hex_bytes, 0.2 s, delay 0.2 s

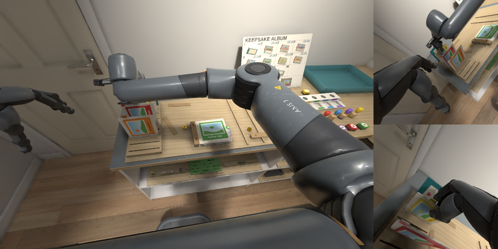R -212 402 479, -1 100 6, -12 -6 99, 14, tips 17 32 123, 25 62 124, 6 62 124, -13 40 67. L -336 266 203, -1 100 0, -21 0 -98, 96, tips 17 13 122, 29 -106 123, 6 -107 125, -18 -107 121. Base. Head -8 52. Camera 573, 0 79 62, 100 0 0

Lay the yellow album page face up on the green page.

800800800800800800FCA80081B8017FD7DF8028007D5802800800800800800800800800800000800800800800800800800800800800800800800800800800800
